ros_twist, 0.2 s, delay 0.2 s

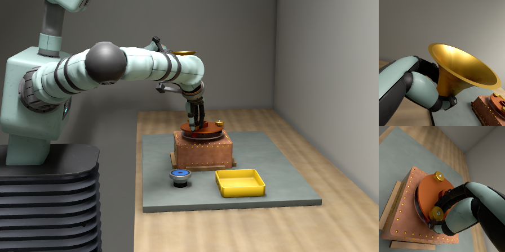R 494 -167 979, 0 0 -100, 43 90 0, 23, tips 13 22 104, 20 57 105, 5 58 105. L 498 303 1079, 0 -95 -31, -100 0 0, 28, tips 13 -18 104, 20 -59 105, 5 -59 105. Base. Camera 349 -1661 1363, 8 97 -25, 100 -9 -1

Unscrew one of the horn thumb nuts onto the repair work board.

right_twist: {linear: {x: 0.003, y: 0.003, z: -0.004}, angular: {x: -0.01, y: -0.01, z: 2.19}}
right_gripper: {position: 0.004}
right_thumb: {thumb_x: 0.011, thumb_y: 0.074, thumb_z: -0.025}
right_index: {index_x: -0.008, index_y: -0.036, index_z: -0.011}
right_middle: {middle_x: 0.000, middle_y: -0.034, middle_z: -0.016}
left_twist: {linear: {x: 0.002, y: 0.002, z: -0.001}, angular: {x: 0.00, y: 0.00, z: 0.00}}
left_gripper: {position: 0.014}
left_thumb: {thumb_x: 0.000, thumb_y: 0.000, thumb_z: 0.000}
left_index: {index_x: 0.000, index_y: 0.000, index_z: 0.000}
left_middle: {middle_x: 0.000, middle_y: 0.000, middle_z: 0.000}
cmd_vel: {linear: {x: 0.000, y: 0.000}, angular: {z: 0.00}}
